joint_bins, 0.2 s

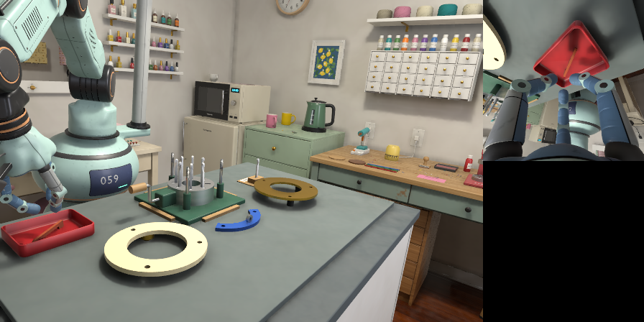R joints 41 48 72 12 77 118, 419 -324 87, -17 34 -93, -96 -28 7, 23, tips 0 -20 147, 17 10 147, -17 10 146. Torso joints 310. Base. Camera 1036 -553 334, -59 76 -25, 78 63 7

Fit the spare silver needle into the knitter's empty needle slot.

116 98 162 126 106 55 41 128 128 128 128 128 128 128 128 128 128 128 128 128
